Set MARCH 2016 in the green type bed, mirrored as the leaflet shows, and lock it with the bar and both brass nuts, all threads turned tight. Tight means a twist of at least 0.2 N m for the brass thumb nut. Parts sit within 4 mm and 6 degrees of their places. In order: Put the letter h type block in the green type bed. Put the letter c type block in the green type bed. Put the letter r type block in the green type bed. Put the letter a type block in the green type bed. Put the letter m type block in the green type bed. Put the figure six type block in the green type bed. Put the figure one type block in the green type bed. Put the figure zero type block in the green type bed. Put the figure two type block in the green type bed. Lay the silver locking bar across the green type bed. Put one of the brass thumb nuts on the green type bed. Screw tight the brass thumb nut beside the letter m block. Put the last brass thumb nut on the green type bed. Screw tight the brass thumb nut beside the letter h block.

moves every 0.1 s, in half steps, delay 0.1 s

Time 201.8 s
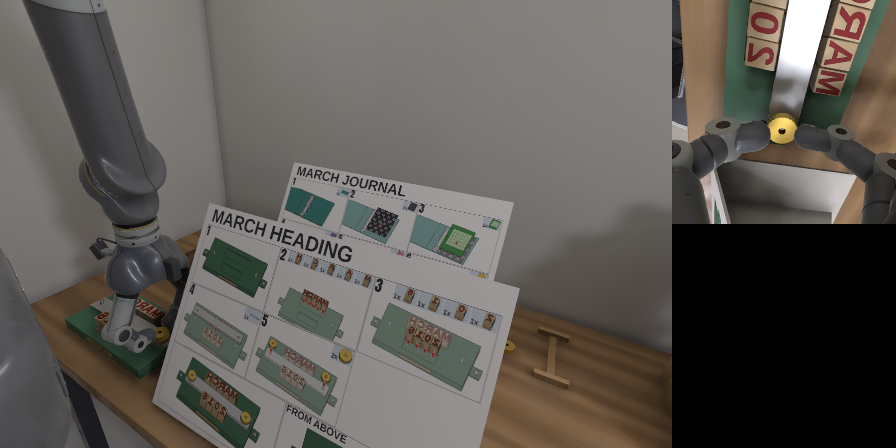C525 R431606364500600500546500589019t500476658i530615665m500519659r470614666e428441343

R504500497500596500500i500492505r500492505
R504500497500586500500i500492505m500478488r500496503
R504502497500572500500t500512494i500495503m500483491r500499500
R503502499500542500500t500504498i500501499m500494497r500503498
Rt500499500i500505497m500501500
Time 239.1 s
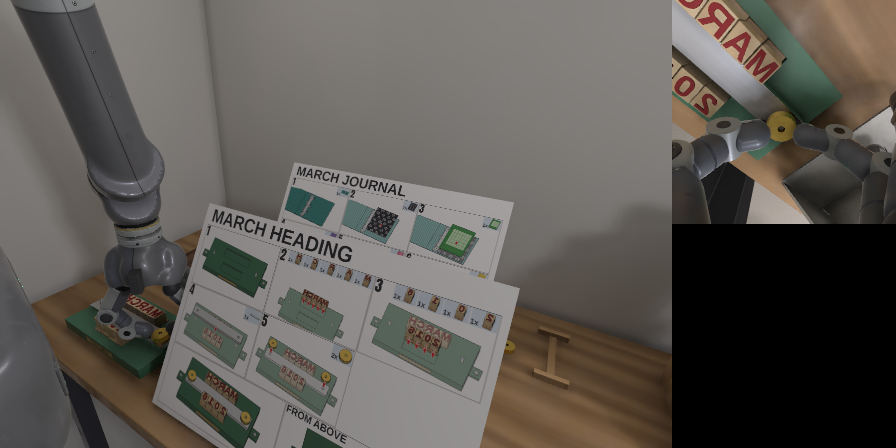C525 R432606364499600500597501523018t500476659i530600674m500518661r470595677e421441343

Rt500497500m500503500
Rt500496500m500505500
Rt500496500m500505500
Rt500499500i500512493r500514492
Rt500501499i500514491r500522487
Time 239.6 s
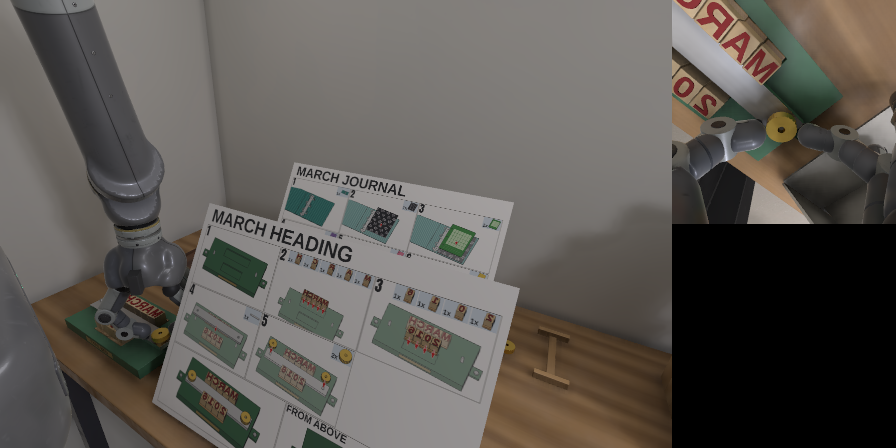C525 R432607364500600500597500523027t500472659i530601674m500523661r470595676e421441344

Ri500512492r500523485
Rt500502499i500505496r500515489
Ri500514489r500509493
Rm500500499r500505496
Rr500503498
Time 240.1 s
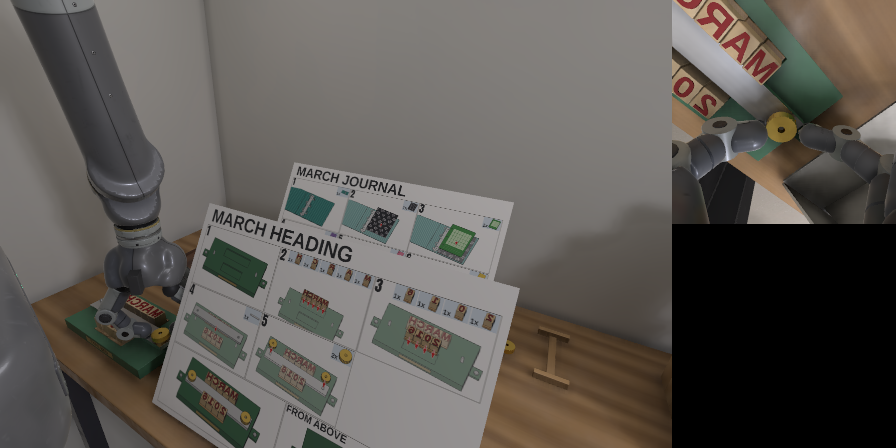C525 R432607364500600500597500523026t500474658i530619662m500523660r470624658e422441344

R502498501500488500500i500505496
R502498501500466500500i500504496
R500498500500446500500i500502498r500501499
R500498500500430500500
R500500500500430500500
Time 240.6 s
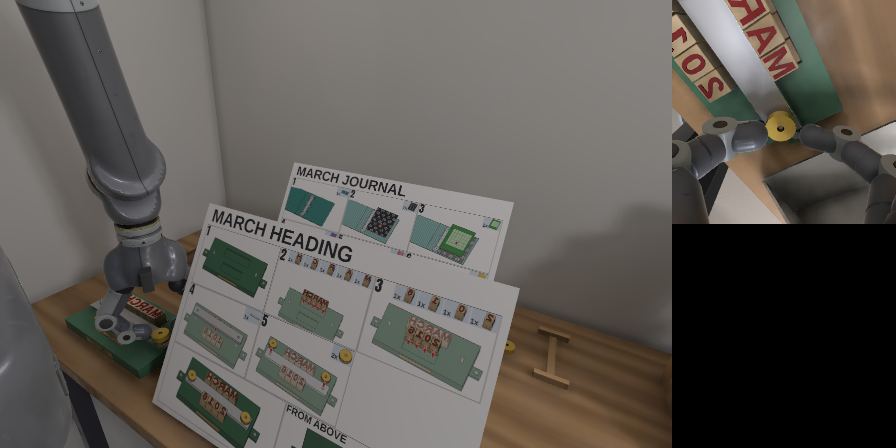C525 R432606364500600500586500552025t500474658i530624657m500523660r470624657e423441343

R499500502500438500500
R499500502500458500500t500505500m500495500
R500500500500482500500
Rt500499500m500495500
Rm500495500
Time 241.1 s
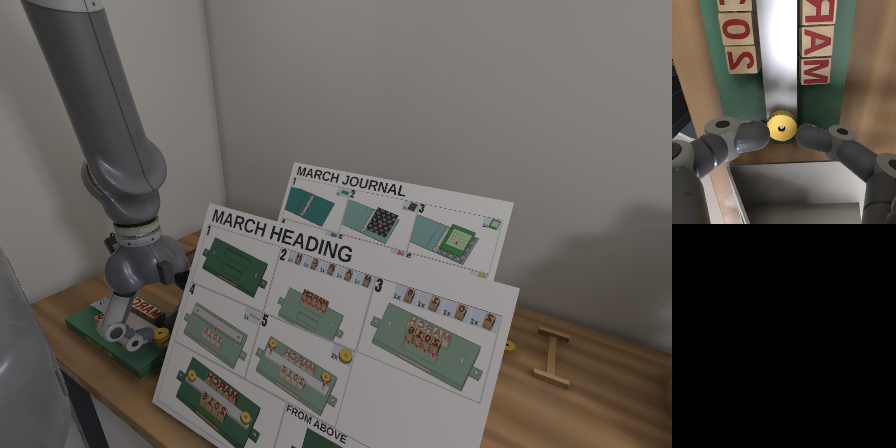C525 R432606364500600500558500582020t500476658i530625657m500519660r470625657e426441344

Rm500495500
R500500500m500495500
Rt500504499i500499501m500496498r500499501
Rt500510496i500494505m500488493r500495504
Rt500516492i500493506m500480486r500493506
Rt500516491i500492506m500477484r500492506
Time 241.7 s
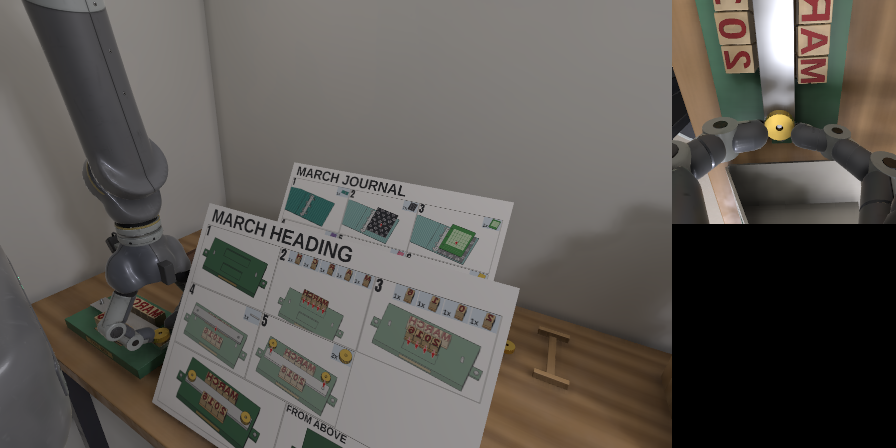C525 R432606364500600500558500581018t500475658i530623658m500516661r470623658e426440344

Rt500518491i500492506m500475484r500492506
Ri500492506r500492506
Ri500492505r500492505
R500502500t500517491i500492505r500492505
Ri500492505r500492505
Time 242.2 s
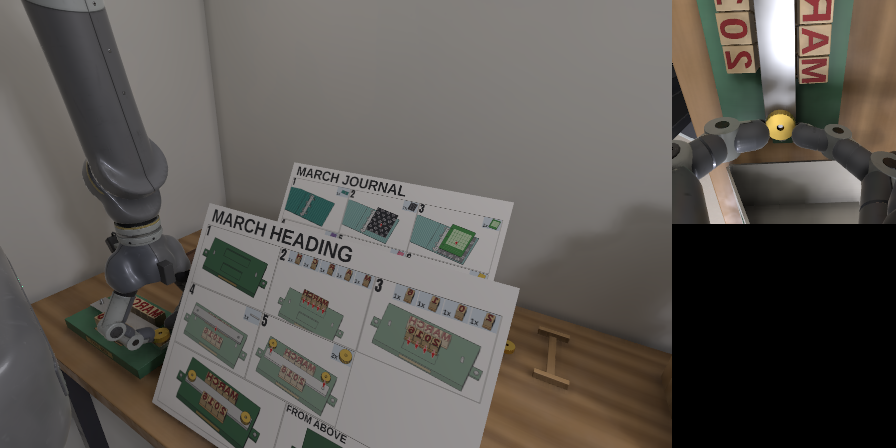C525 R432606364500600500559500581018t500476659i530610668m500517661r470611668e426440343

Ri500492505r500492505
R500502500500506500500i500492504r500492505
R500502500500516500500
R500502500502530501500i500496502r500497501
R501502498500542500500i500496502r500499500
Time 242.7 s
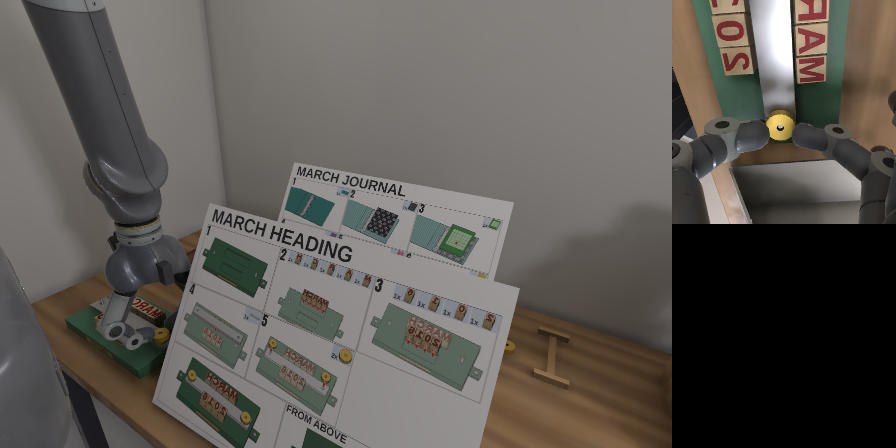C525 R432606364500600499563501578018t500476659i530598675m500517661r470599675e426441343

R501502498500546500500
R501502498501546498500r500497501
R501502498500548500500
R501502498500546500500
R501502498500542500500
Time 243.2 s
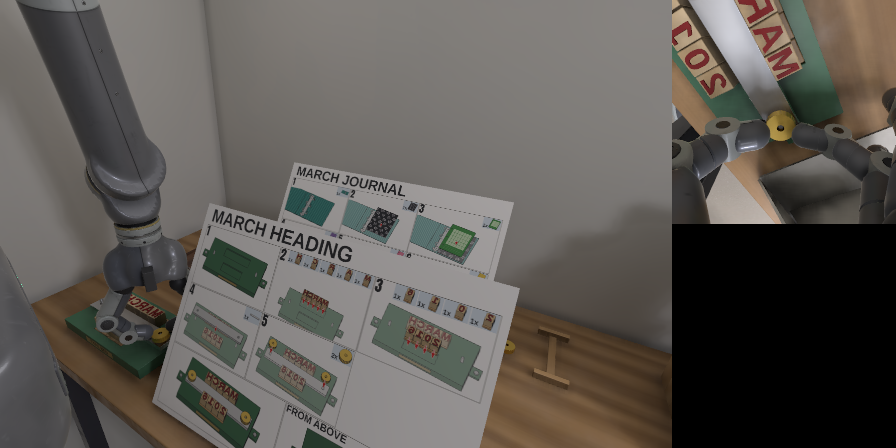C525 R432606364499600500588500547017t500476659i530595677m500517661r470595676e424441343

R501502498500534500500
R501502498500524500500
hold
hold
Rt500513492m500480488
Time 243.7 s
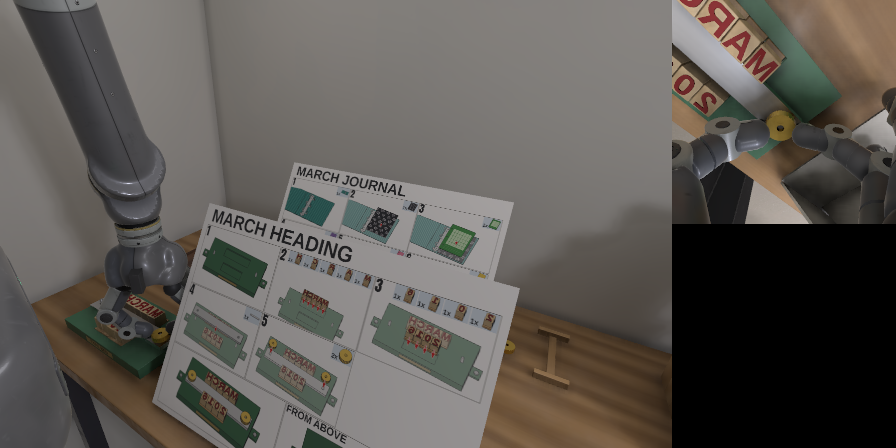C525 R432606364499600500597501524018t500476659i530595677m500517661r470595676e422441343

Rt500505498m500493497
Rt500499500m500501500
Rt500498500m500502500
Rt500496500m500504500
Rt500495500i500507497m500507500r500507497
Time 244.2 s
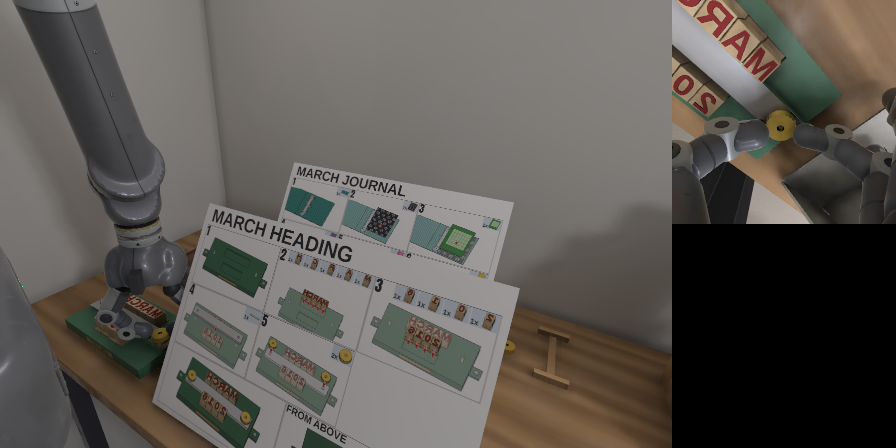C525 R432606364499600500597501523021t500474659i530595677m500519661r470595676e422441343

Rt500499499i500517491m500505499r500517491
Rt500501499i500522486r500517490
Rt500502499i500519487r500516489
Ri500513490r500514489
Rt500501500i500508494r500511492
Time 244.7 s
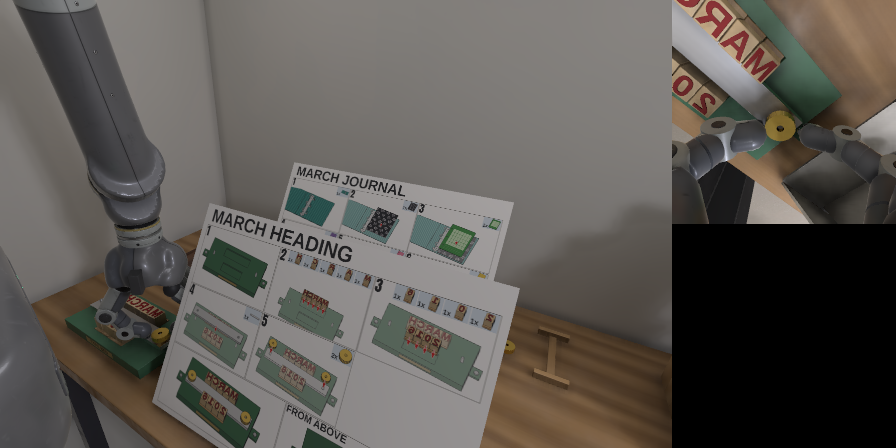C525 R432606364499600500597501523027t500473658i530619662m500524660r470615665e422441343

Rt500501500i500504496r500507495
Ri500502498
R499496502i500503497r500501499
R494482503i500503497
R489464503t500497500i500505496m500503500
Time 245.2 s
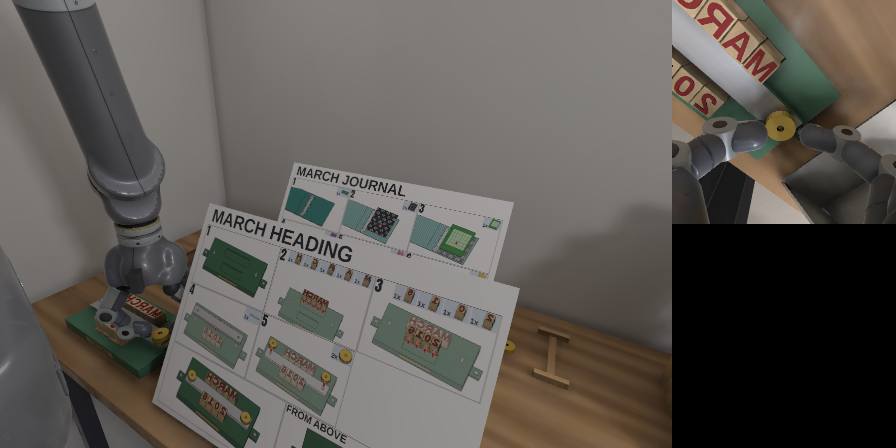C525 R432606364499600500597501523026t500474658i530622660m500524660r470623658e422441343

R485456503r500502498
R486460506498500499500i500503497
R491472513496498498500e450494475
R495484522493498496500r500503497e451508490
R496486529488496496500e451516499
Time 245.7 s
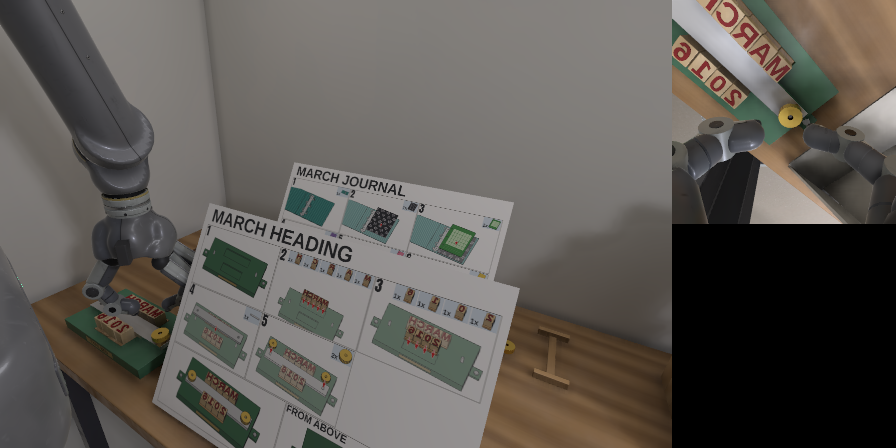C525 R429596367500600499597500524032t500471658i530625657m500526660r470623659e411435334

R495480538485494494500e449522502
R493474551481492492500e449528507
R494468558480492491500e454534514
R501458562480494491500
R511448560481496490500
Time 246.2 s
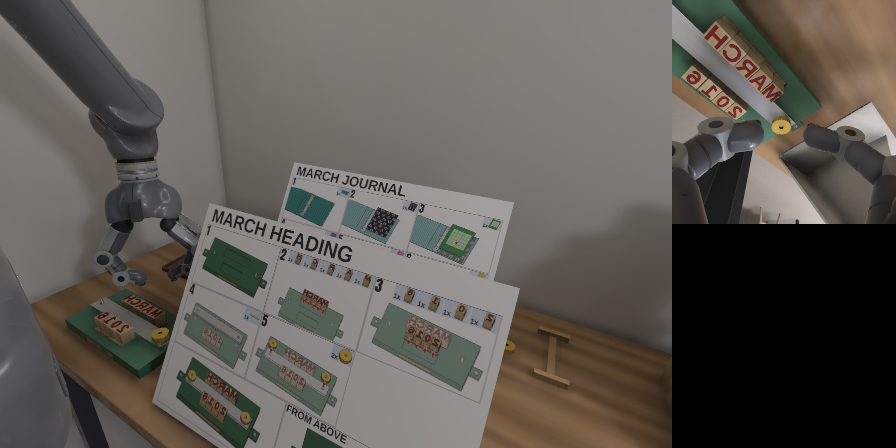C525 R427588379507598483596498529032t500471658i530625657m500527660r470622659e398442335

R531434548484500491500
R554422534491506495500
R587420515499512502500
R614428500506518506500
R632436487510520507500
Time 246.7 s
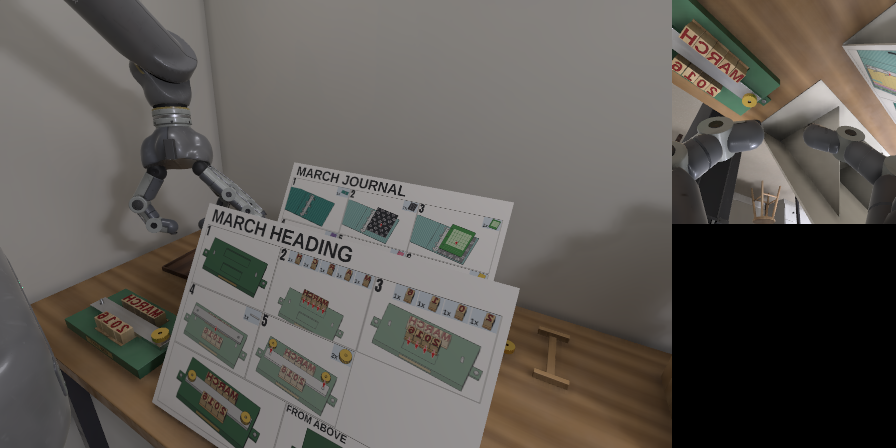C525 R446567388508597476598497522032t500471658i530625657m500527660r470622659e406439336

R642438481514522508500
R646436478516522504500
R645432480515522501500e566472479
R640422484512522502500e558482486
R637416490509524500500
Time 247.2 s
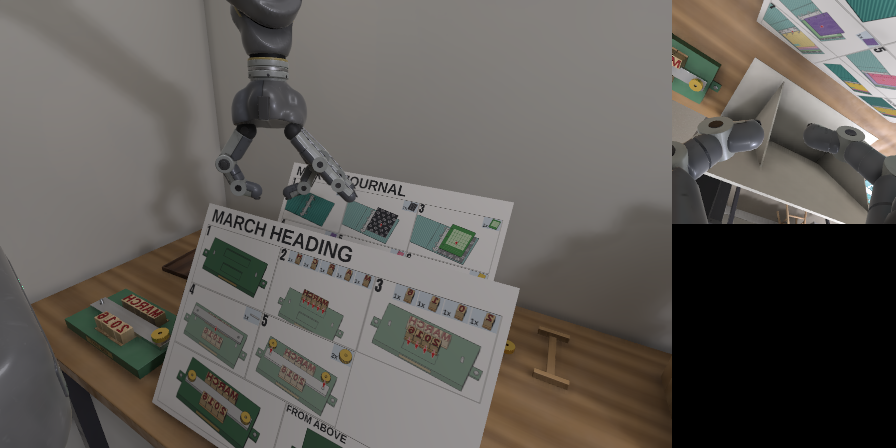C525 R482550384500599488600500503032t500471658i530625657m500527660r470622659e423430330

R639416495503530499500
R640422501498538499500
R643442509496550500500
R648460512493562501500
R650484513495572502500
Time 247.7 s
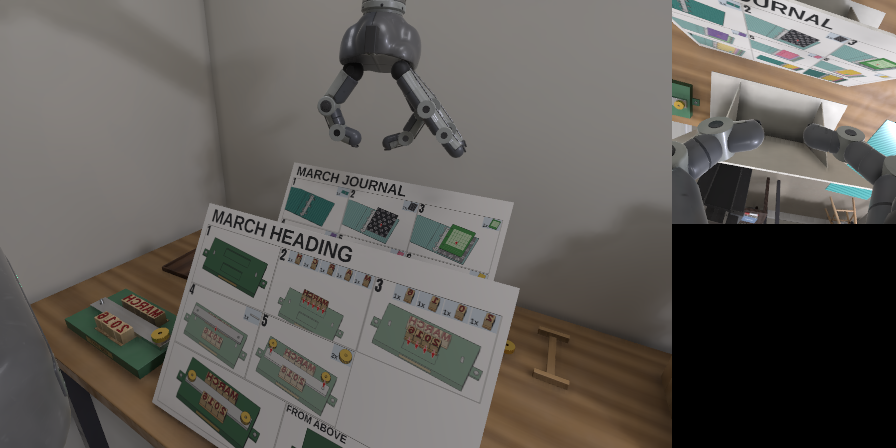C525 R521530383496599489594500465032t500471658i530625657m500527660r470622659e441435337

R648504512498576499500
R647520509502576496500
R649532505504574493500
R643554495506570492500
R633578481508564493500
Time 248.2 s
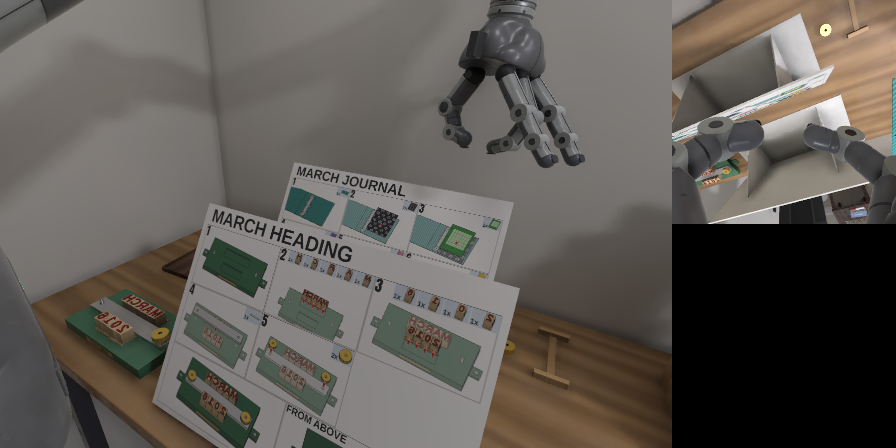C525 R562533385491599493548498412032t500471658i530625657m500527660r470622659e475460348

R609598466508558498500
R583614451509552505500
R555618443510544510500
R537614440512538516500e549556472
R522608446512532516500e543554475
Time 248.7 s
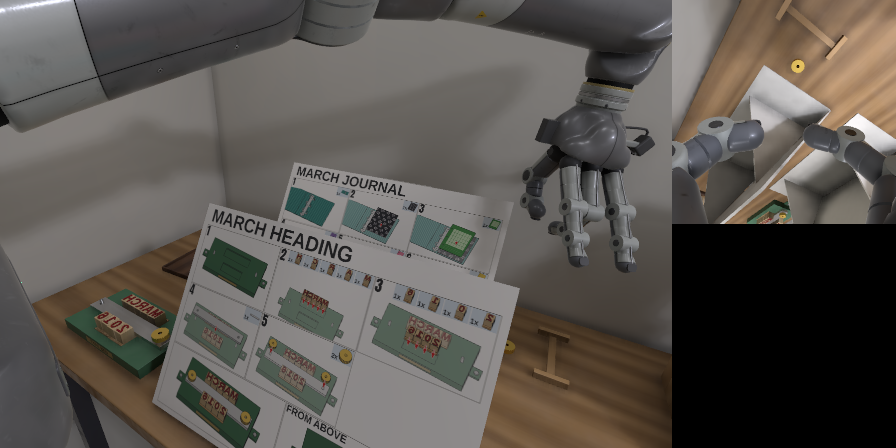C525 R585561373485599504501505400032t500471658i530625657m500527660r470622659e501483341

R517602455509526514500
R503590474502516508500
R488580496497508501500
R477568513493504496500
R475556516489500494500
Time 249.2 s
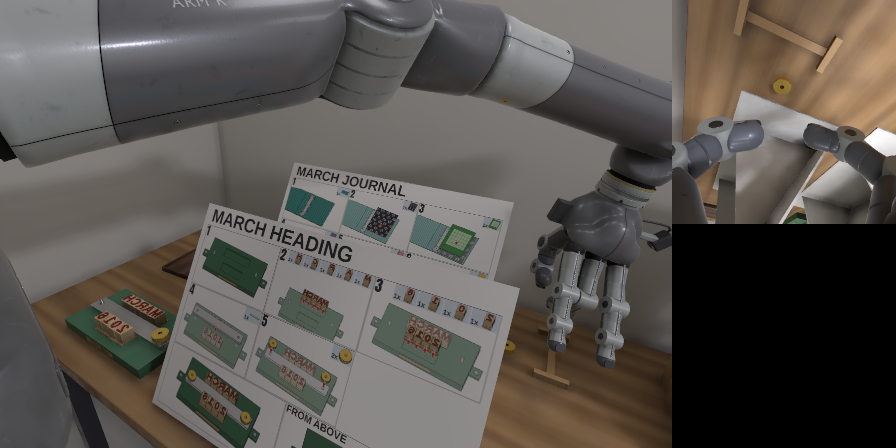C525 R586586365478597511483507402032t500471658i530625657m500527660r470622659e508496337

R480546512489498494500
R483536511493500496500
R486532509495500497500
R487536502
R491536500498500499500
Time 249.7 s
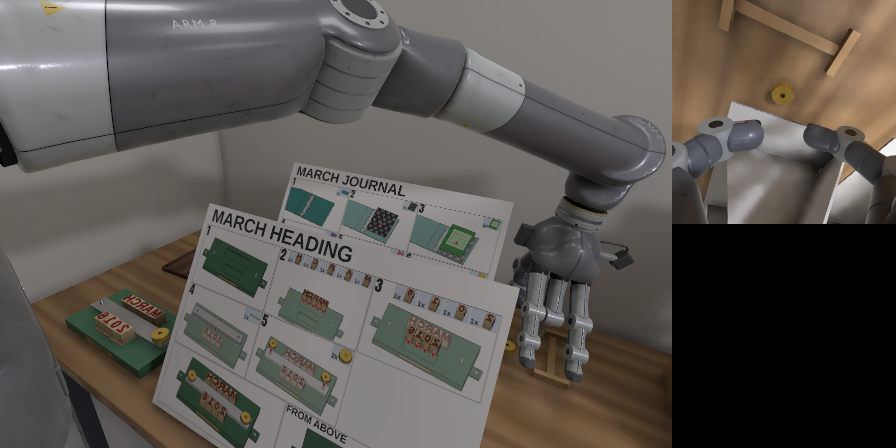C525 R582598368481598504483500401032t500471658i530625657m500527660r470622659e503501343

R491532500
R494522499
R498510499
hold
hold
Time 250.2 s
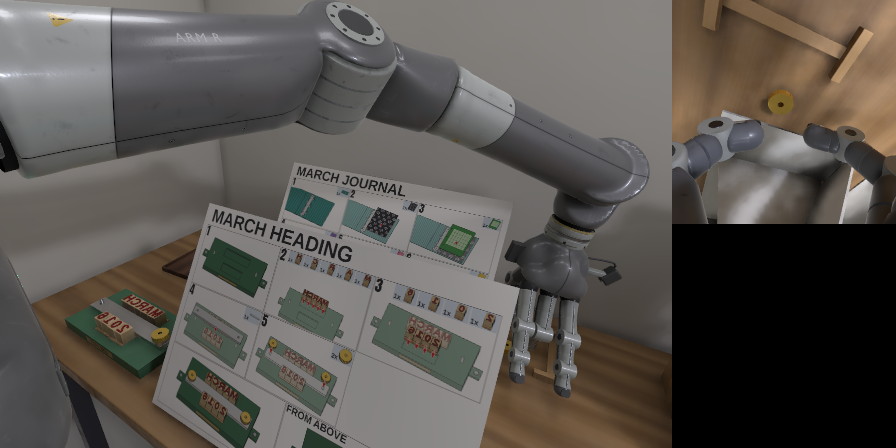C525 R580604368481598503483500401032t500471658i530625657m500527660r470622659e502503345

R500502500
R499514502
R499528502
R499534502
R499532502
R498528499e496522503
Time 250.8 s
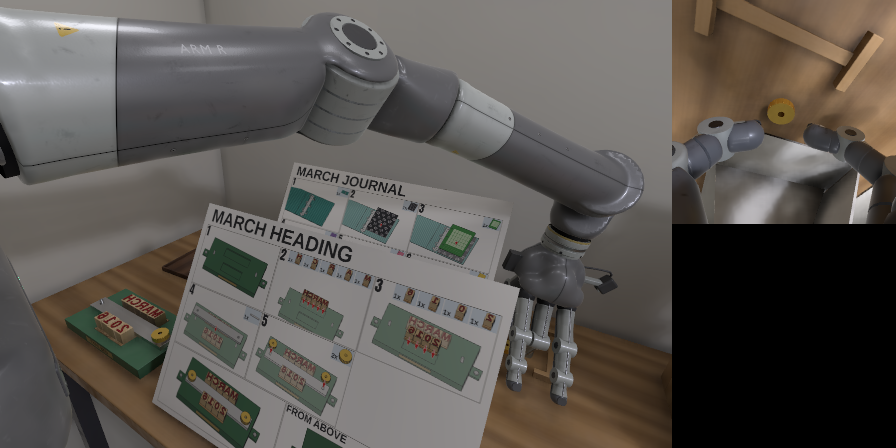C525 R580609368481598503483500401032t500471658i530625657m500527660r470622659e503507344

R500522500t500505500m500496500r500502498
R499514502m500495500
R500504500501500498500t500505500m500495500
Rt500503500m500495500r500503497
Rt500503500m500495500
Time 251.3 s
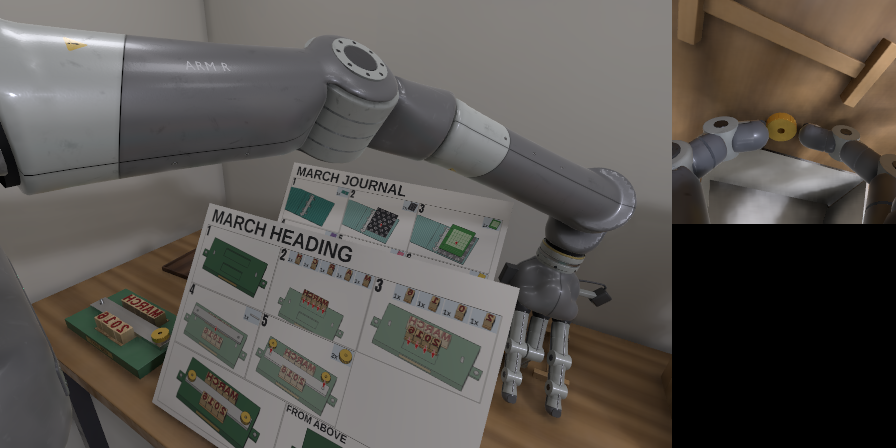C525 R580614368481598503483500401023t500475658i530625657m500522660r470621660e503511344

Rt500497500m500495500
Rm500495500
Rt500500499m500498499
Rt500505498i500496503m500496497r500502498
Rt500506498i500493506m500495497r500499501
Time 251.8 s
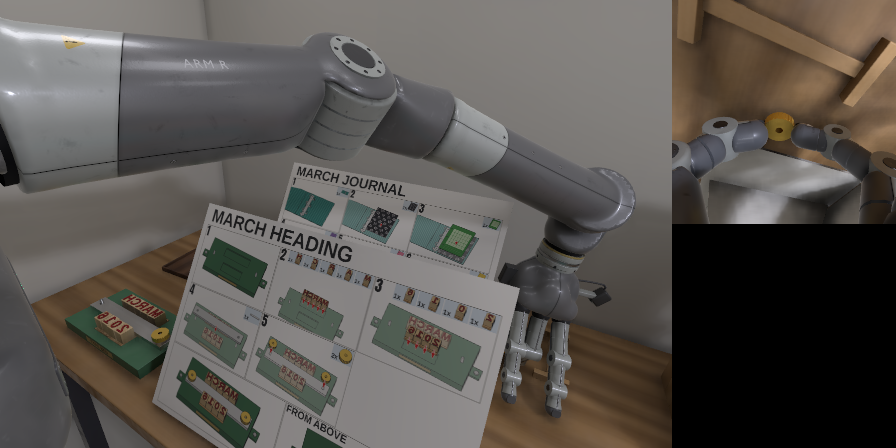C525 R580614368482598503483500401018t500474658i530625657m500516660r470621660e503510344

Rt500506498i500492506r500497503
Ri500492506m500493497r500496503
Ri500492506m500492496r500495504
Rt500507497i500492505m500491495r500494504
Ri500492505m500490495r500494505
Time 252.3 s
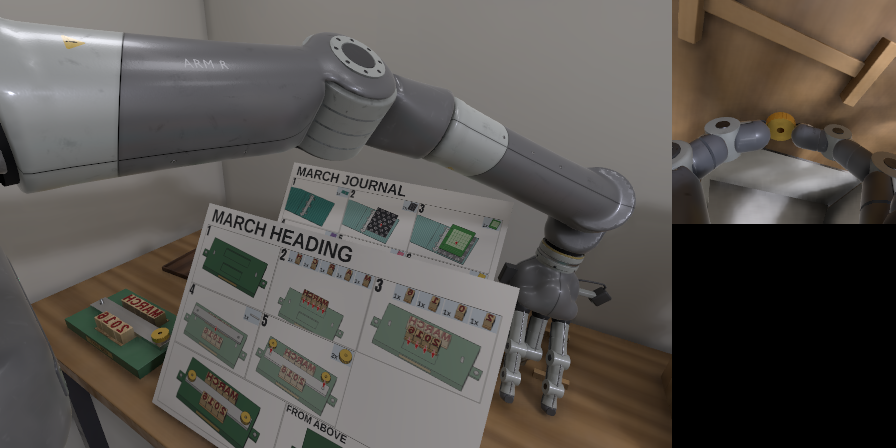C525 R580614368482598503483500401017t500476658i530615664m500517660r470616665e503510344

Ri500492505r500494504
Ri500492505r500493504
hold
R502498501i500492505r500495503
R503486499i500492505r500494503
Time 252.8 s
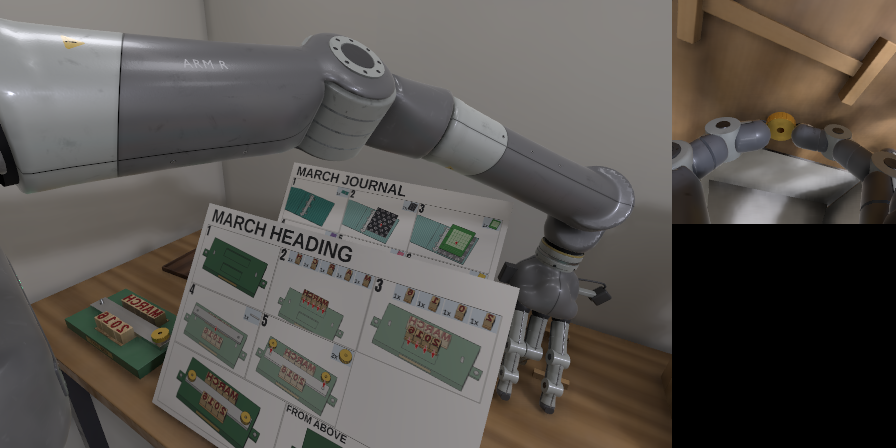C525 R580613368482598502483499401017t500476658i530611667m500517660r470605671e503511344

R505470498i500492505
R506450497i500492504r500496502
R508436493i500492504r500496502
R508440493i500493504r500496502
R508452493
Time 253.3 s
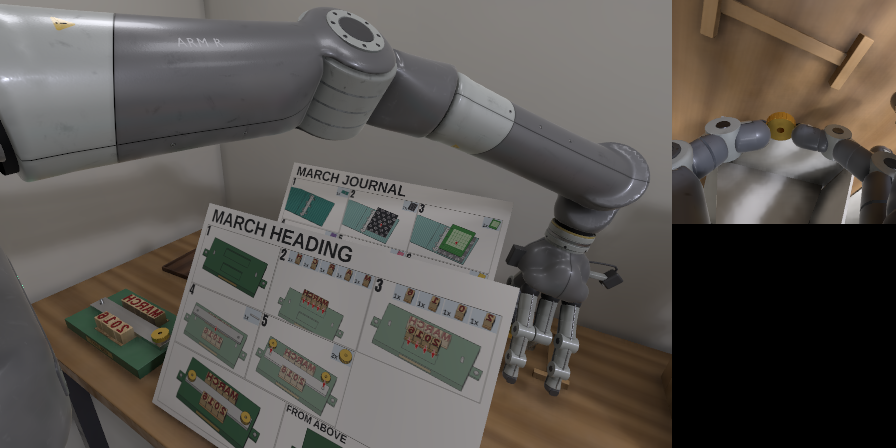C525 R581603368482598504483500401017t500476658i530599674m500517660r470599675e502504345

R507470490499498502500
R508482486501496503500
R506486480502496505500
R510482473502496508500
R514474465504496509500
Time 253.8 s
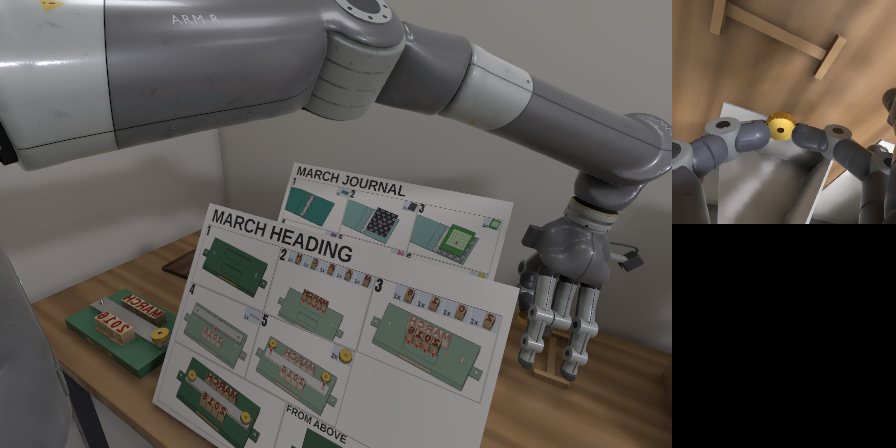C525 R583595364480598504485501401017t500476658i530595676m500517660r470596676e504500342

R515468456504494509500
R509458453502488508500
R502450449500482509500
R492438448498476508500
R479428450497466505500
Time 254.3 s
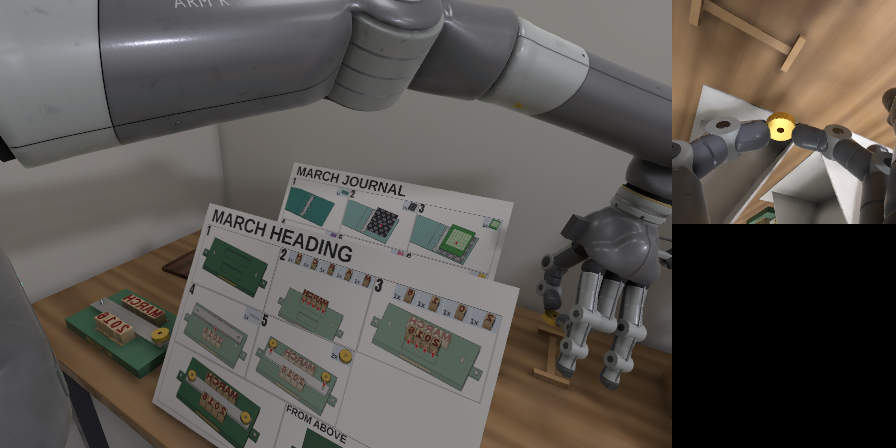C525 R586585352472596503495502400017t500476658i530595677m500517660r470596676e510495334

R455418462497454505500
R432416475496442503500e434412539
R409420492496432500500
R389428508496424500500
R374436523497418501500
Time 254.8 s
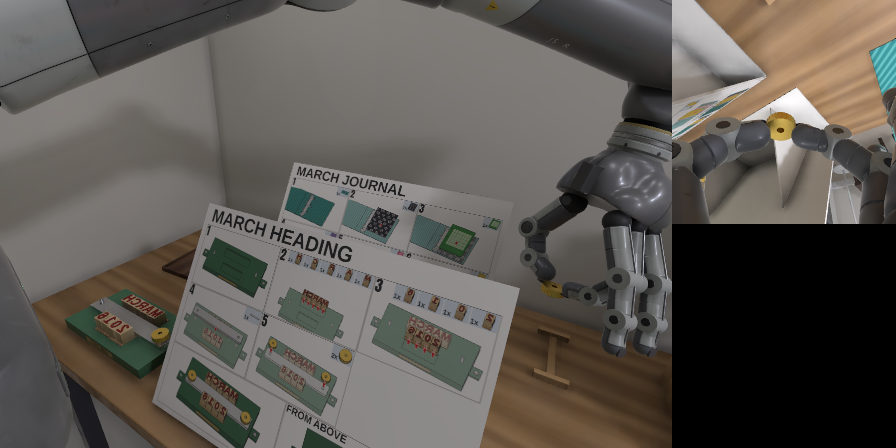C525 R572564343472595489541501409017t500476658i530595677m500517660r470596676e495472341

R366446530497416501500
R365456536497416501500
R365462541497418501500
R364466542499418502500
R360470541499416502500e378424444
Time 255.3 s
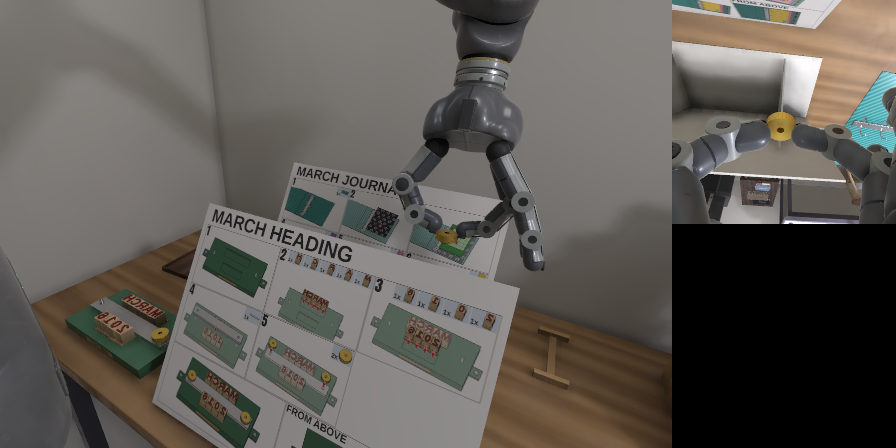C525 R537550351490596473593499464017t500476658i530595677m500517660r470596676e458443342

R357472541500416500500
R356474543502414501500
R354478544501412503500
R352482543499410502500
R352486543501410503500
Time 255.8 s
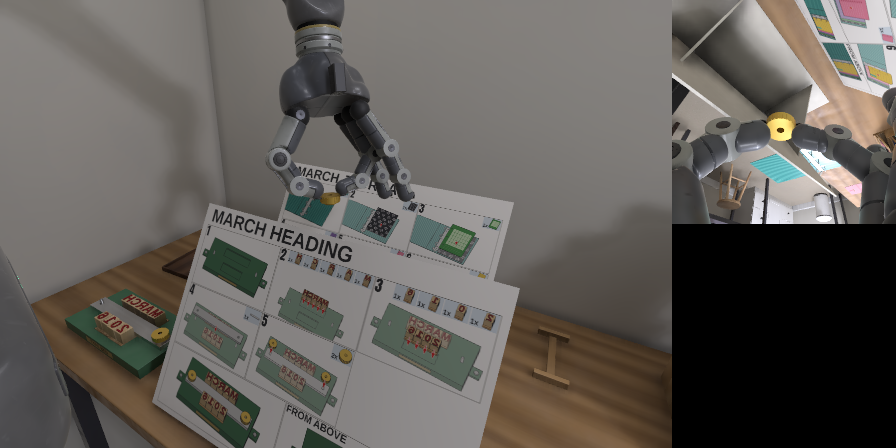C525 R498542363513596476590499544017t500476658i530595677m500517660r470596676e431423319

R354492540500410504500
R360500536500410504500
R367512535500410504500
R375524530500410504500
R382538525500410504500
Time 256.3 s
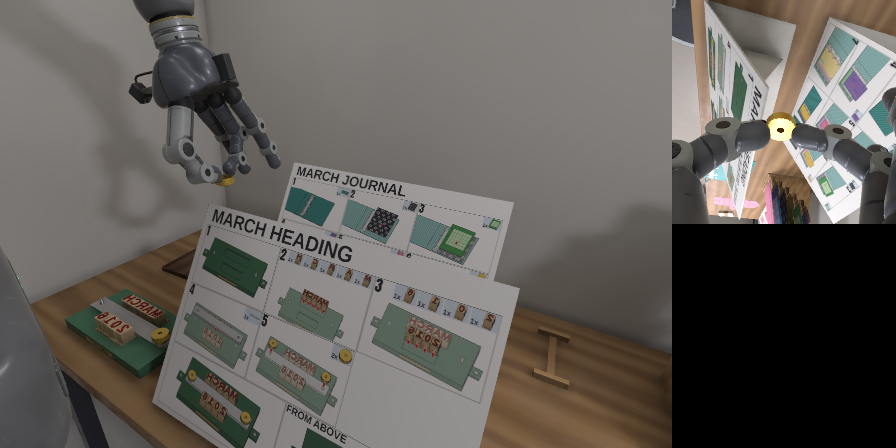C525 R459541374525597494523500597017t500476658i530595677m500517660r470596676e427416300

R391552521500410504500
R397566518500410504500e471508521
R406576515500412504500e467514532
R414578513500414504500e470518543
R424578511498420504500
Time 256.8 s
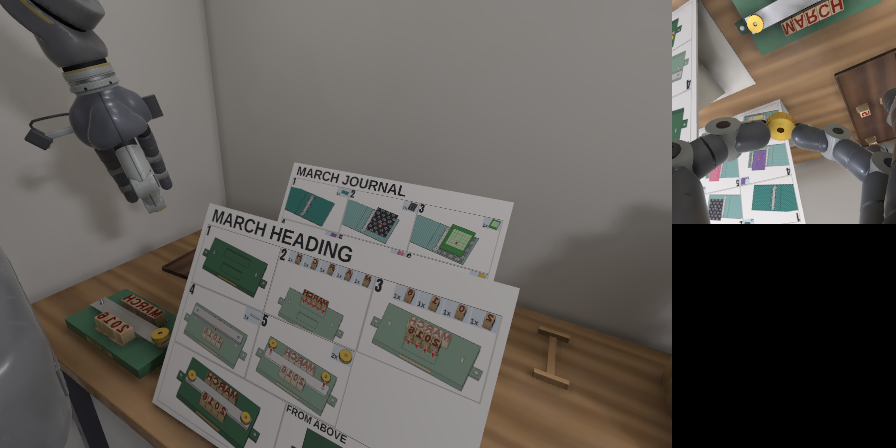C525 R429557381519597513440501580017t500476658i530595677m500517660r470596676e420418303

R431578510498426504500
R436574509500430504500
R442570507500436504500
R448564508498442504500
R454558509498448504500
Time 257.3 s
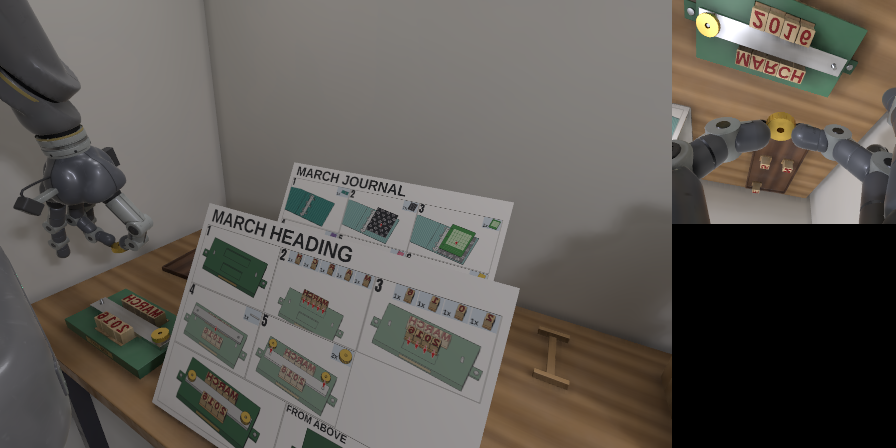C525 R408578383506598520402501521017t500476658i530595677m500517660r470596676e415425319

R460554508498454504500
R465548506499458502500
R470542504499464502500
R475534505501470503500
R479528505499476502500
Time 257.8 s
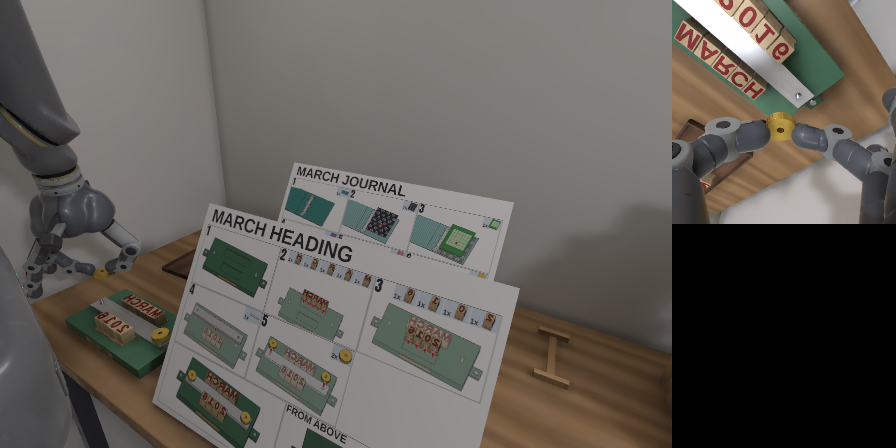C525 R397592385496598518403501476017t500476658i530595677m500517660r470596676e415434334

R483522502500482500500
R487518502500488500500
R494520499500492500500
R498520499
R500520500
